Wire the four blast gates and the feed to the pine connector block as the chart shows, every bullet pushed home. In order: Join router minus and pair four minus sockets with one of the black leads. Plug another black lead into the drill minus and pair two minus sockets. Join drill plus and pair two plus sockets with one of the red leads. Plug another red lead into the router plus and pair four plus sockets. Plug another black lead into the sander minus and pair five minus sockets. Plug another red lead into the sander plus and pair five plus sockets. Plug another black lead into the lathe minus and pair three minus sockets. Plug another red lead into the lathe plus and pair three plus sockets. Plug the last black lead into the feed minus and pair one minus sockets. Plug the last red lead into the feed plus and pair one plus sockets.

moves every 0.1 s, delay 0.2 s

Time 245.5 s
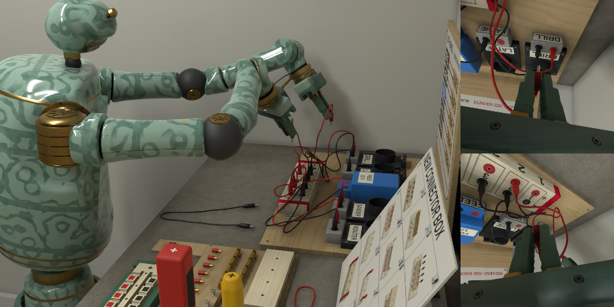C520 R540619607550582529449501586009e490591524 L573619639552582475544500590009e476594659

R499499501 B503544440
B502535451
B501525465
B500513483
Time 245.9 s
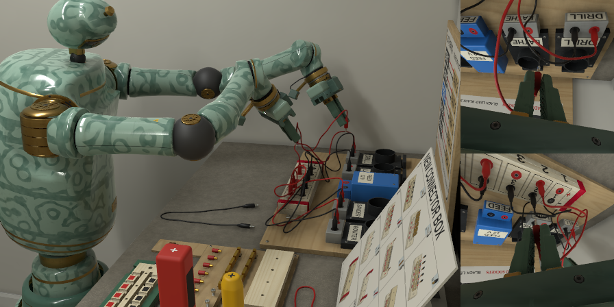C520 R541619598554582521463501593009e477591525 L579618625547582467558500582009e487594659

hold
hold
hold
hold
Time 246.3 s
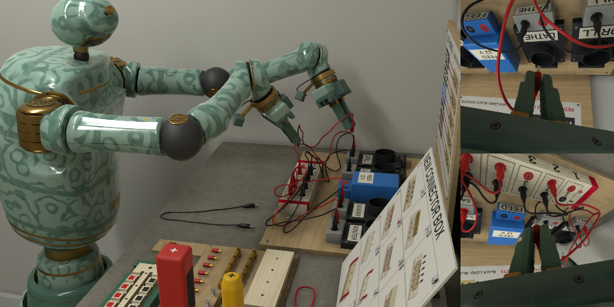C520 R541619595555582518468501595009e475591525 L580618620545582465562500579009e489594659

hold
R498516498 L498516499
R498531497 L498533498
R499535498 L499537498
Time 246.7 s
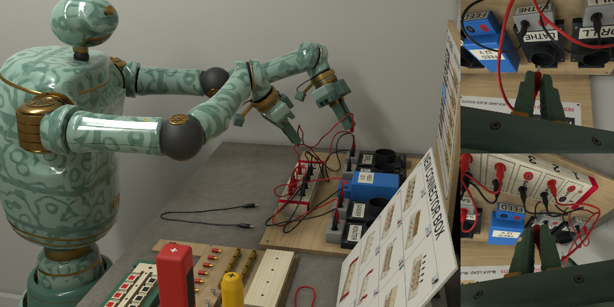C520 R541621595555582518468501595009e475592525 L580621620545582465562500579009e488596660

R499527499 L499529499
R498521500 L498522500
R499517500 L499518501
R500510500 L500510500
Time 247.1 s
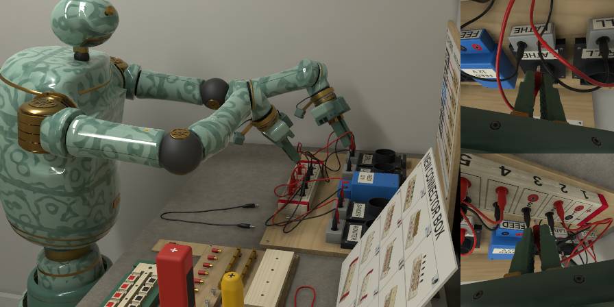C520 R541633594555582518468501595009e474600524 L580633620545582465561500579009e487605661

hold
hold
hold
hold
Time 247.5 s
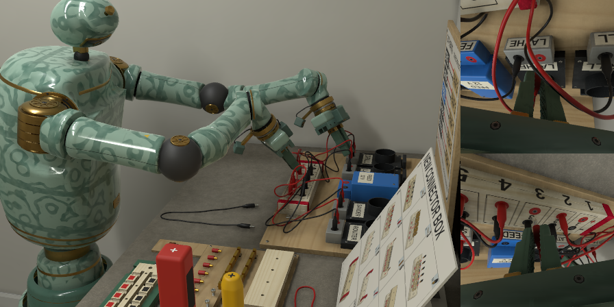C520 R541636595555582518468501595009e473601524 L580637620545582465561500579009e487606661

hold
hold
L499500499
hold
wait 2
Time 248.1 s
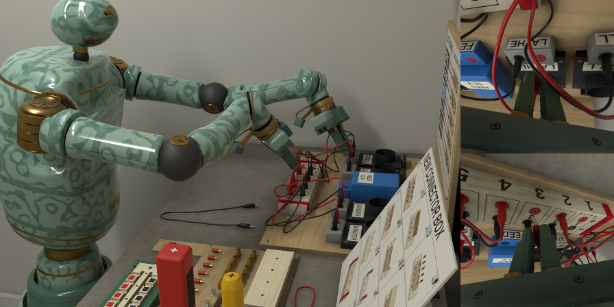C520 R541636594555582518468501595009e473601524 L580637620545582465561500579009e487606661

R499503500 L500502501
R499505500 L501506501
R499506500 L500507500
R499505500 L499505500
R499505500 L499504501
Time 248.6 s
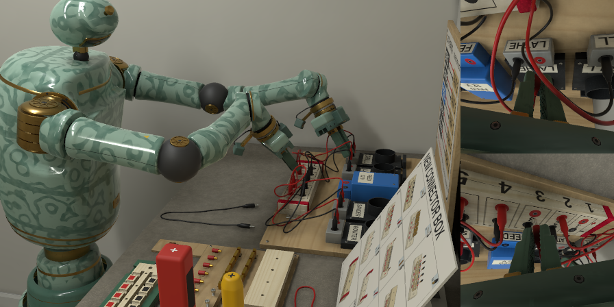C520 R541638595555582518468501595009e473602524 L580639620545582465562500579009e487606660

R500504500 L500504500
R500504500 L500505500
R500505500 L500505500
hold
